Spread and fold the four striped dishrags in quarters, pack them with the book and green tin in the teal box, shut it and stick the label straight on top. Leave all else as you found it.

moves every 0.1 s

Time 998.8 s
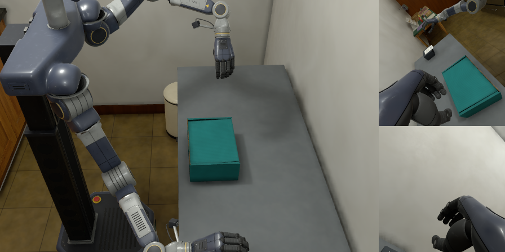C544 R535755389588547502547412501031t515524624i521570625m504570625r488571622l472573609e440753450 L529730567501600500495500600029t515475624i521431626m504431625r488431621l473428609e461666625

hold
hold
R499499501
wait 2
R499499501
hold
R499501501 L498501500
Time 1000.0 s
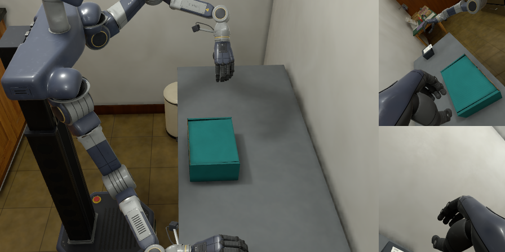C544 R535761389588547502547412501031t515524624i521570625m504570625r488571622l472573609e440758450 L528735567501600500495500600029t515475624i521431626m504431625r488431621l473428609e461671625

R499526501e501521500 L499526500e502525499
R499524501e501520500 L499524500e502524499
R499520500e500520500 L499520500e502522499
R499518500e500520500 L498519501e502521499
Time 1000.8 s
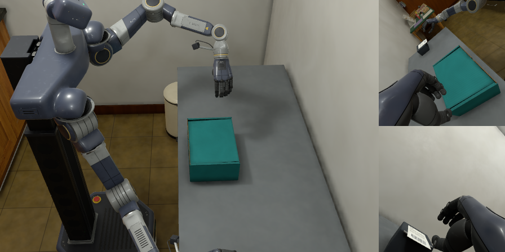C544 R535780389588547502547412501031t515524624i521570625m504570625r488571622l472573609e440776450 L528755567501600500495500600029t515475624i521431626m504431625r488431621l473428609e462691625

R499520500e501520500 L499519500e502522499
R499520500e501520500 L499520501e502522499
R499519501e501520500 L499520501e502522499
R499516501e500520500 L499517500e501520499
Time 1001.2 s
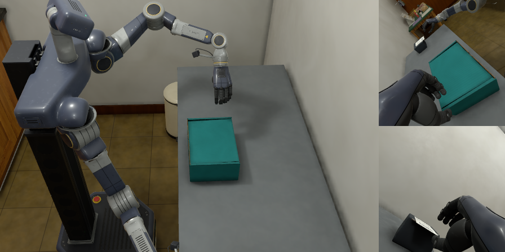C544 R535790389588547502547412501031t515524624i521570625m504570625r488571622l472573609e440786450 L529765567501600500495500600029t515475624i521431626m504431625r488431621l473428609e462700625

R499511500e500518500 L498511500e501516498
hold
hold
R499499501
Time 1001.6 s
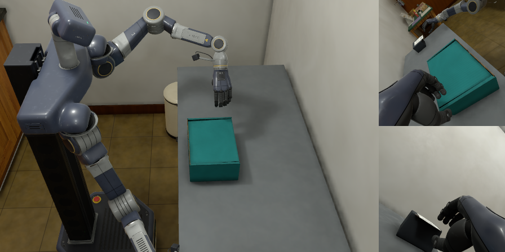C544 R535792389588547502547412501031t515524624i521570625m504570625r488571622l472573609e440790450 L529767567501600500495500600029t515475624i521431626m504431625r488431621l473428609e461703625

hold
hold
R501500501t500499500i500501500r500499500
R504500502t500503500i500499500m500499500l500499500
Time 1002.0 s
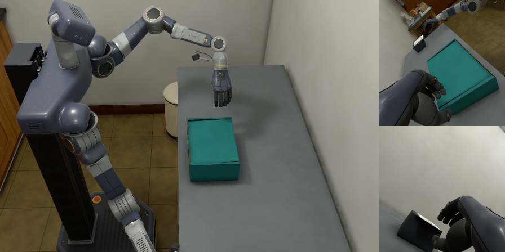C544 R535793389588547502547412501032t515524624i521570625m504570625r488571622l472573609e440790450 L528767567501600500495500600029t515475624i521431626m504431625r488431621l473428609e461703625

R507500502t500501500
R509501502t500503500r500498500l500498500
R511501503t500501500i500498500m500498500
R512500503t500502500i500499500m500499500r500498500l500498500
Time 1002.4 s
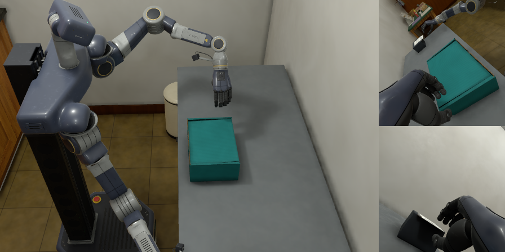C544 R539793390588547502547412501028t515526624i521569625m504569625r488569622l472571609e442789450 L528767567501600500495500600029t515475624i521431626m504431625r488431621l473428609e461703625

R512500503t500501500i500498500m500498500
R512500502t500502500i500499500m500499500r500499500l500498500
R512500501t500501500i500498500m500498500r500499500
R512501501t500502500i500499500m500499500r500498500l500498500
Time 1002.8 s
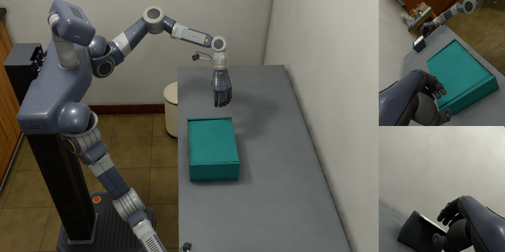C544 R545794391588547502547412501024t515528624i521567625m504567625r488567622l472569609e445787448 L528767567501600500495500600029t515475624i521431626m504431625r488431621l473428609e461703625

R512500501i500498500m500498500
R512500501t500502500i500499500m500499500r500498500l500498500
R512500501i500498500m500498500
R510500502t500502500i500499500m500499500
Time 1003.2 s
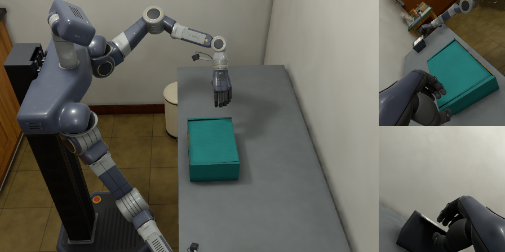C544 R551795391588547502547412501021t515529624i521565625m504565625r488565622l472567609e449783446 L528767567501600500495500600029t515475624i521431626m504431625r488431621l473428609e461703625

R507499501t500501500i500498500m500498500
R505499500t500502500i500499500m500499500
R502499500t500499500i500501500m500501500
Rt500503500i500499500m500499500
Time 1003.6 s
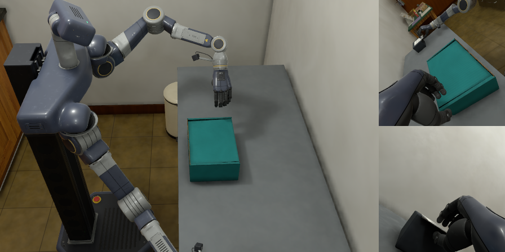C544 R554795391588547502547412501018t516531624i521564625m504564625r488565622l472567609e451782445 L528768567501600500495500600029t515475624i521431626m504431625r488431621l473428609e461703625

Rt499499500i500500501m500500501
Ri500499500m500499500
Rt500502500i500496500m500496500r500495500l500496500
R498499501499500501500i500498499m500499499
R496498501t501507498i500496499m500499499r500494500l501494500
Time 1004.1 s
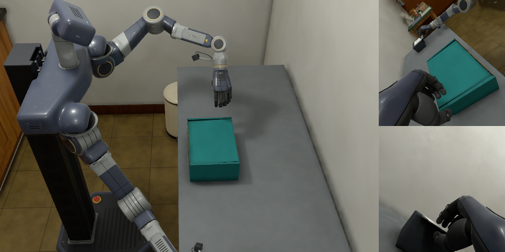C544 R554795391588547502547412501014t515533624i521561625m504561625r488561622l472564609e450782446 L528768567501600500495500600029t515475624i521431626m504431625r488431621l473428609e461703625

R496498500t500503500i500495500m500495500r500496500l501495500
R496498500i500497501m500496501r500494500l500495500
Rt499500501i500497500m500496500r500494500l500495500
R498498501t499502501i500495500m500495500r500494500l500495500
